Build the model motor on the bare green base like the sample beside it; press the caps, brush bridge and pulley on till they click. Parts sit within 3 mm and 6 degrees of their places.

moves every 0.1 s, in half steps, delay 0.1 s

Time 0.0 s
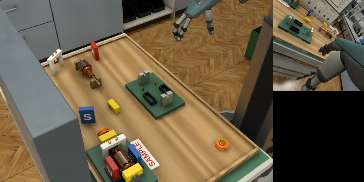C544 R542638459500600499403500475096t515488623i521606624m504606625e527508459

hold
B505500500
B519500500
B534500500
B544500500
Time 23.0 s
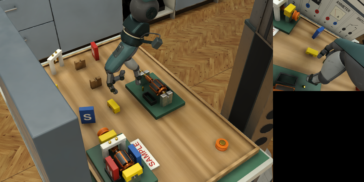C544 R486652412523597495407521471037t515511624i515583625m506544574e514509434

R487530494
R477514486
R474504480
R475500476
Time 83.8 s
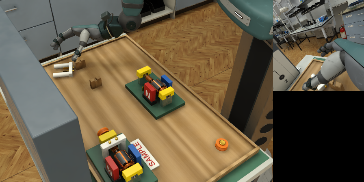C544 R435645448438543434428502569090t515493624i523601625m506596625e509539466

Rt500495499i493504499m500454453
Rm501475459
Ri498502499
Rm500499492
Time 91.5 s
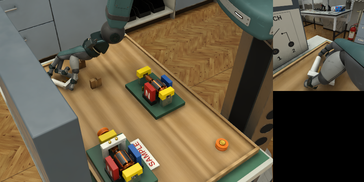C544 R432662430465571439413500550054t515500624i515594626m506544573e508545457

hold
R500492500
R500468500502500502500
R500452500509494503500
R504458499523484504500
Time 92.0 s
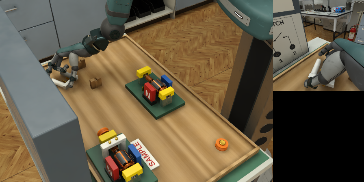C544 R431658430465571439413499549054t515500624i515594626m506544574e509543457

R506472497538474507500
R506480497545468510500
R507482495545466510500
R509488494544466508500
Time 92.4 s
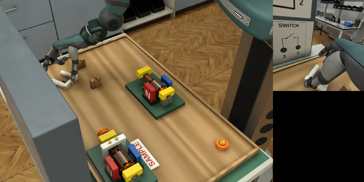C544 R433652430471584454406483529054t515500624i515594626m506544574e512536458

R507492495545466510500
R507494495545464510500
R509496494545464510500
R509498494545464510500
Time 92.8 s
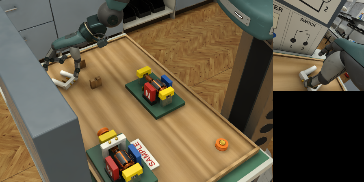C544 R435651430473594478404472495054t515500624i515594626m506544574e514532457

R509500496543464511500
R509500496543464511500
R511498496543464511500
R511500496543464511500
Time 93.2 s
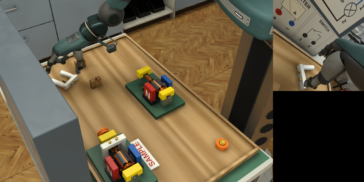C544 R436651430468595501412471461054t515500624i515594626m506544574e516531455

R511500496543464511500
R511502496543464513500
R512502498543464513500
R512502498543464513500
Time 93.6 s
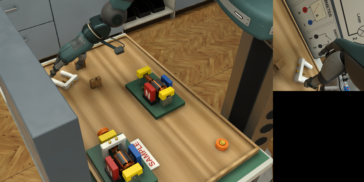C544 R439651430457588521429482432054t515500624i515594626m506544574e517529454

R512502498539466511500
R510502498532472508500
R506500499521482506500
R502500500511492504500
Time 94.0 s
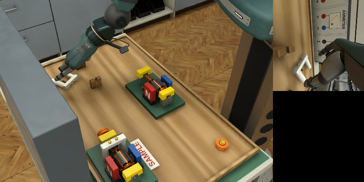C544 R440651430446578531446497416054t515500624i515594626m506544574e518529452

hold
R500500500500500500500
hold
R502506500500500500500
R502524502503498504500
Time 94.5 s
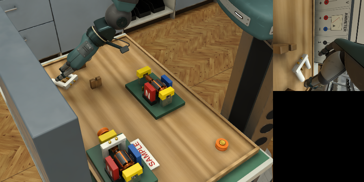C544 R440651430443575533450500413054t515500624i515594626m506544574e518529452

R502538502503496506500
R500538500
R500532500
R502528500
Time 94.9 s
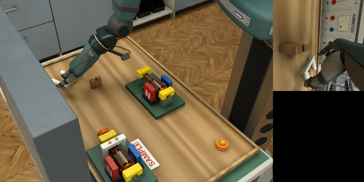C544 R440658430441574533451500413054t515500624i515594626m506544574e515534451

R502526500
hold
hold
hold
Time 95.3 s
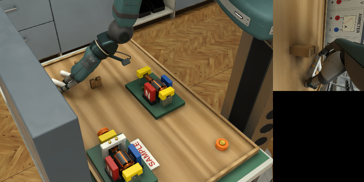C544 R441662430441574533451500413054t515500624i515594626m506544574e513538450

R500500500
Rt500505500i500497500
hold
Ri500497500
Rt500504500i500497500
Rt500504500i500497500
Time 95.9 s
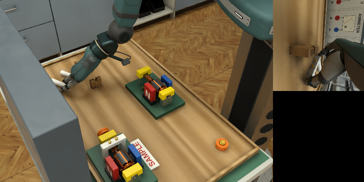C544 R441662430441574533451500413046t515505624i515590626m506544574e513538450

Rt500504500i500497500
Rt500504500i500497500
Rt500504500i500497500
Rt500504500i500497500
Rt500504500i500497500
Rt500502500i500498500
Rt501506500i501493500m500500498
Rt501511500i501489500m500500497
hold
R500490502t500512499i500488499m500500497
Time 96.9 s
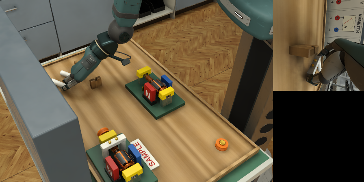C544 R441662430441574533451500413039t515510625i515586626m506544573e513538450

R504464501498502498500m500500497
R511436506491510494500m500500497
R529426515475524484500t501512499m500500497
R543430523461538477500
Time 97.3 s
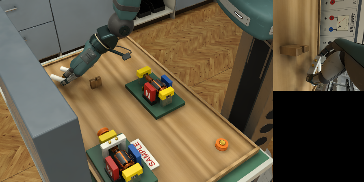C544 R441657430442575532450499413038t515511625i515585625m506544569e516532451

R548448528457546473500i501489500m500500497
R550464530457548473500
R550476531457550473500m500500497
R550484531459550475500
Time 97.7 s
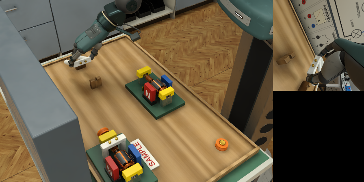C544 R453644435467592520424486437038t515511625i515585625m506544566e526518457

R552490531459552475500
R552496531459552477500t500511499m500501499
R553504533461554477500
R550512531464552478500
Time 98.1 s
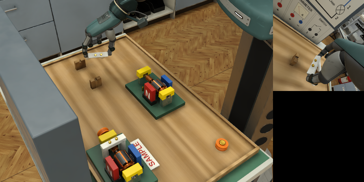C544 R465641441488599497404488475038t515511625i515585626m506544564e531511461

R543522527469544483500
R534526520477534488500
R518518511488518492500
hold
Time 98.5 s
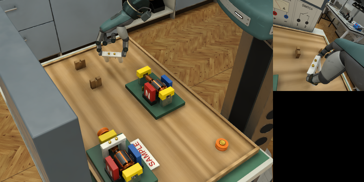C544 R474645445496597478400497507039t515511625i515585626m506545563e531511464

hold
R498502502498504500500
R500506502492510501500
R503508504488514502500t500510499i501490500
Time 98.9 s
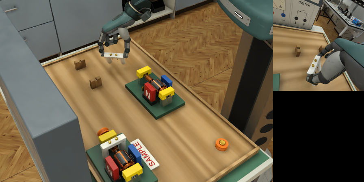C544 R476646446497597474401500513039t515511625i515585626m506545563e530512464

R503510504485518505500
R503510504487516504500t500509499
R501510504490512502500i501490500
R500510502
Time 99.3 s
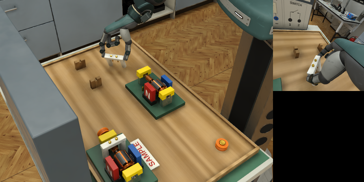C544 R476648446491593466403500524039t515511624i515585626m506545563e527514464

R500510502498502500500i501491500
R501504508
R505498515504500499500
R506498519
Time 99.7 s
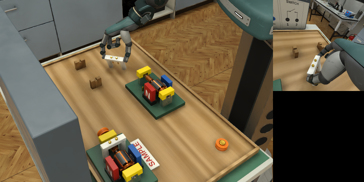C544 R476650447490593464404500527039t515511624i516585626m506545563e526516464

R506500519504500499500
R506500521506500499500
R506500521
R506500519504500497500
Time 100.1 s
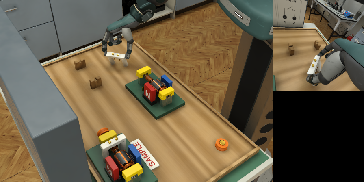C544 R477650450490594467404500527039t514511624i516585626m506545563e526515466

R506500519506500497500
R504500522t502509500i500491500
R504502520504500499500
R502502512
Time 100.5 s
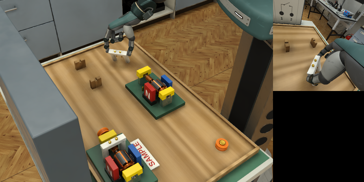C544 R479650455492595470404500527039t514511624i516585626m506545563e527514468

hold
hold
hold
hold
hold
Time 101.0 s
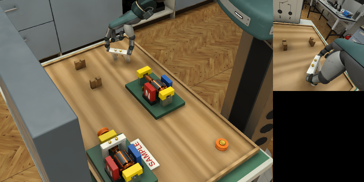C544 R479650457492595471404500527039t516511625i516585626m506545563e527514469

hold
R500502502
hold
R500500500500500500500
R500500500
R500500500496504503500
R500496498491510506500t499509499
R497492496485516507500
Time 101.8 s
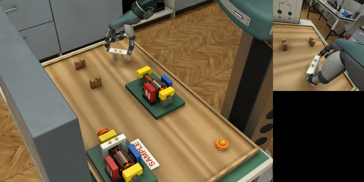C544 R479650457491595470404499528039t516511625i516585626m506545563e526514469

R495492497479520510500
R495494497478522514500
R495500495476522514500
R495502495474522513500
